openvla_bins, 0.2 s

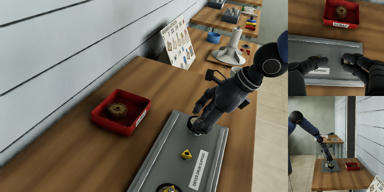R 153 71 735, -50 57 65, 37 -54 76, 36, tips 0 -31 158, 15 27 160, -15 28 160. Camera 536, 13 -83 -54

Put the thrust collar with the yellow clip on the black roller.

123 137 117 114 141 108 63 128 123 130 128 127 127 128 128 127
